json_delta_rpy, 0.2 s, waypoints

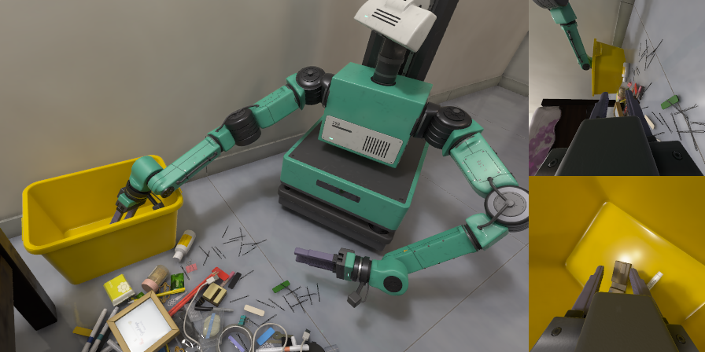R 609 -531 57, 39 -31 -86, -92 -11 -38, 46. L 450 -6 142, 16 -97 -19, -25 15 -96, 30. Camera 948 112 815, -69 -34 -64, -51 86 9

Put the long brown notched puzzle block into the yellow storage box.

{"right": {"position": {"x": 1.2, "y": 1.9, "z": 4.6}, "rotation": {"roll": 0.3, "pitch": -0.1, "yaw": 0.5}}, "left": {"position": {"x": -0.1, "y": 0.2, "z": -0.1}, "rotation": {"roll": -0.4, "pitch": -0.6, "yaw": -0.1}}}
